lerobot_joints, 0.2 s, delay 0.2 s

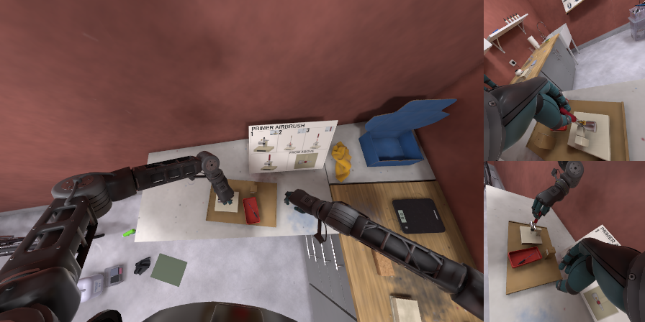R joints 19 70 -67 124 34 -31 16, 334 -191 229, 0 1 -100, 64 77 1, 22, tips 15 29 125, 24 65 126, 6 65 125, -10 41 66. L joints 48 35 -89 86 97 -66 -100, 346 100 162, -1 -2 -100, 77 64 -2, 5, tips 15 -37 124, 23 -58 125, 6 -56 124, -11 -43 56. Torso joints 733. Base. Head 6 69. Camera 216 6 971, 36 4 -93, 11 -99 0
{"right_j1.pos": 18.9, "right_j2.pos": 69.5, "right_j3.pos": -66.8, "right_j4.pos": 124.2, "right_j5.pos": 33.9, "right_j6.pos": -30.9, "right_j7.pos": 16.5, "right_grip.pos": 23, "right_thumb_x.pos": 15.0, "right_thumb_y.pos": 28.5, "right_thumb_z.pos": 124.6, "right_index_x.pos": 23.8, "right_index_y.pos": 65.3, "right_index_z.pos": 125.7, "right_middle_x.pos": 6.0, "right_middle_y.pos": 65.4, "right_middle_z.pos": 125.3, "right_ring_x.pos": -10.4, "right_ring_y.pos": 40.6, "right_ring_z.pos": 65.6, "left_j1.pos": 48.1, "left_j2.pos": 35.2, "left_j3.pos": -89.4, "left_j4.pos": 85.7, "left_j5.pos": 97.4, "left_j6.pos": -65.7, "left_j7.pos": -100.5, "left_grip.pos": 6, "left_thumb_x.pos": 14.9, "left_thumb_y.pos": -36.6, "left_thumb_z.pos": 124.3, "left_index_x.pos": 23.1, "left_index_y.pos": -57.7, "left_index_z.pos": 124.9, "left_middle_x.pos": 5.6, "left_middle_y.pos": -56.4, "left_middle_z.pos": 124.4, "left_ring_x.pos": -10.7, "left_ring_y.pos": -43.3, "left_ring_z.pos": 55.5, "t1.pos": 733.0, "forward.pos": 0.0, "left.pos": 0.0, "turn_left.pos": 0.0, "pan.pos": 6.1, "tilt.pos": 68.7}

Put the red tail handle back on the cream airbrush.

{"right_j1.pos": 18.9, "right_j2.pos": 69.6, "right_j3.pos": -66.8, "right_j4.pos": 124.3, "right_j5.pos": 33.9, "right_j6.pos": -30.9, "right_j7.pos": 16.5, "right_grip.pos": 23, "right_thumb_x.pos": 15.0, "right_thumb_y.pos": 28.5, "right_thumb_z.pos": 124.6, "right_index_x.pos": 23.8, "right_index_y.pos": 65.2, "right_index_z.pos": 125.7, "right_middle_x.pos": 6.1, "right_middle_y.pos": 66.0, "right_middle_z.pos": 125.4, "right_ring_x.pos": -10.4, "right_ring_y.pos": 40.6, "right_ring_z.pos": 65.7, "left_j1.pos": 55.9, "left_j2.pos": 20.1, "left_j3.pos": -100.0, "left_j4.pos": 76.2, "left_j5.pos": 91.0, "left_j6.pos": -88.3, "left_j7.pos": -135.3, "left_grip.pos": 0, "left_thumb_x.pos": 16.0, "left_thumb_y.pos": -49.3, "left_thumb_z.pos": 120.3, "left_index_x.pos": 22.1, "left_index_y.pos": -52.0, "left_index_z.pos": 123.0, "left_middle_x.pos": 6.3, "left_middle_y.pos": -51.0, "left_middle_z.pos": 122.0, "left_ring_x.pos": -10.2, "left_ring_y.pos": -42.9, "left_ring_z.pos": 55.9, "t1.pos": 732.5, "forward.pos": 0.0, "left.pos": 0.2, "turn_left.pos": 0.0, "pan.pos": 6.1, "tilt.pos": 68.7}
